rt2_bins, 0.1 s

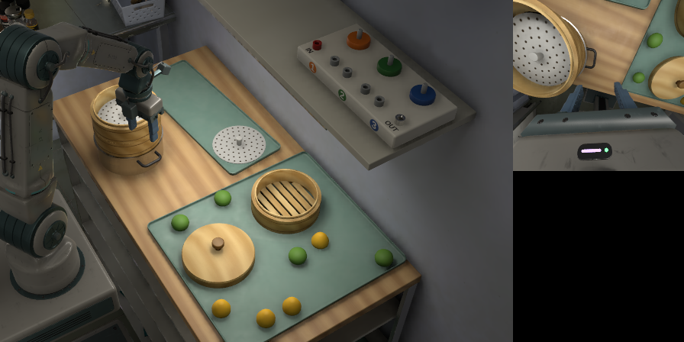R 400 191 208, 0 1 -100, 38 -92 -1, 58. Base. Camera -54 -1014 1442, 37 56 -74, 85 -53 2

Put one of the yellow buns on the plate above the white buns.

0 127 109 122 128 128 128 120 128 128 128
